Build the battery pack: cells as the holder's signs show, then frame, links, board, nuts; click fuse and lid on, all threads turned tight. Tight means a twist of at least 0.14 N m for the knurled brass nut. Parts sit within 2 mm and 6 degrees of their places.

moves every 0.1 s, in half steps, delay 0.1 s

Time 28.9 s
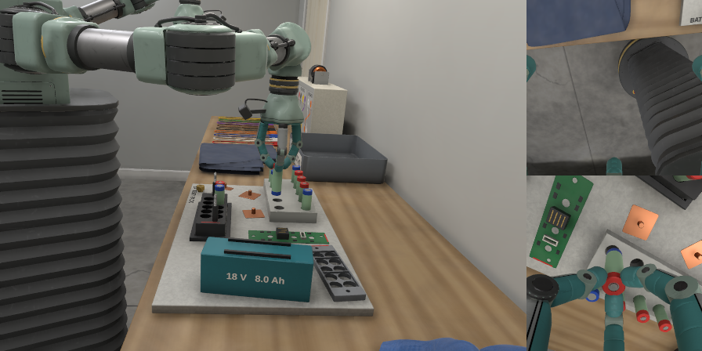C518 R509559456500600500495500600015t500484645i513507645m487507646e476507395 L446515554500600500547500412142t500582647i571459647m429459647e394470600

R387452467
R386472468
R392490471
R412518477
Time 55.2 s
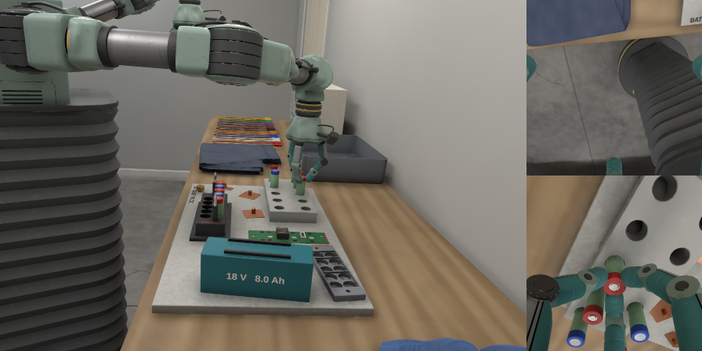C518 R527576481500600500400500494015t500485645i513508645m487508645e486506424 L446515554500600500547500412142t500582647i571459647m429459647e395470600

R496466502i477486484m523486484
R494440501500498500500
R489418496500494500500i477487485
R475412490500488500500t500518490m522487485
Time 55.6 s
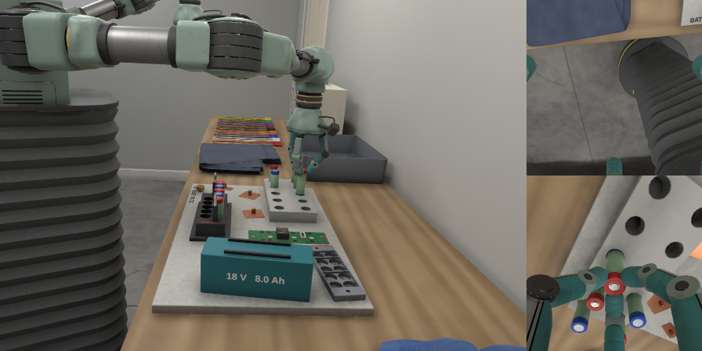C518 R527569481500600500400500493015t500485645i513508645m487508645e486503424 L446515554500600500547500412142t500582647i571459647m429459647e395470600

R448418481500482500500
R422430469500476500500
R403448461500474500500i478487485
R394458457500474500500
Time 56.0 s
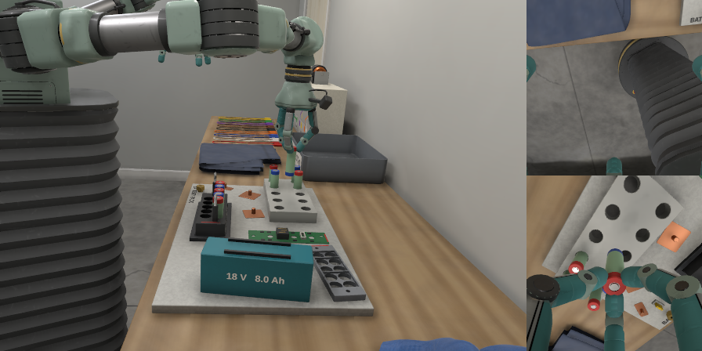C518 R517555477500600500402500482015t500485645i513508645m487508645e484495417 L446515554500600500547500412142t500582647i571459647m429459647e395470600

R389468457498474501500
R387468458499474503500
R387470458499472503500
R388472459501474502500
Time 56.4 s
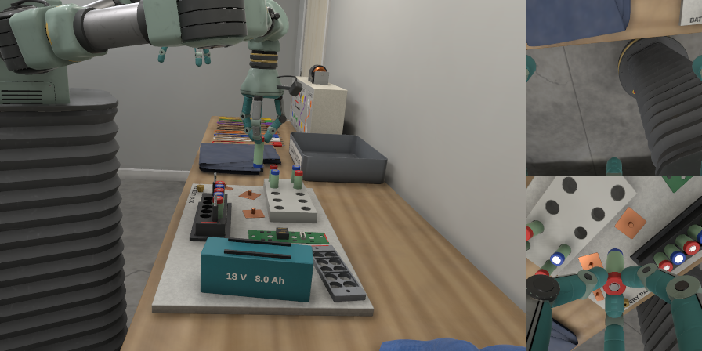C518 R498550469500600500406500466015t500485645i513508645m487508645e479492403 L446515554500600500547500412142t500582647i571459647m429459647e395470600

R390478459500474500500
R398490461498476501500
R418514469498478501500e485504470
R443540479499482503500
